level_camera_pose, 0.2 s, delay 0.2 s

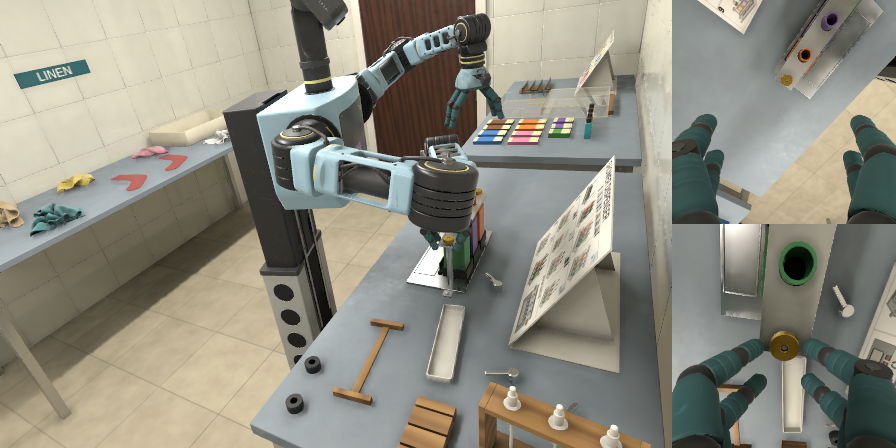R 174 535 865, 0 100 0, 93 0 -36, 33, tips 19 -25 131, 19 25 131, -19 24 131, -19 -24 131. L 321 339 1152, 0 100 0, -99 0 -11, 112, tips 19 66 131, 19 -67 131, -19 -66 131, -19 66 131. Base. Camera 686, -8 46 89, 99 17 0
R543634466500600500593500464033t500500500i500500500m500500500r500500500 L580585538500600500401500489112t500500500i500500500m500500500r500500500 B500500500

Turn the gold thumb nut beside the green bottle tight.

R548634467500600500580500560026t500504500i500496500m500495500r500505500 L580585538500600500401500490111r500499500
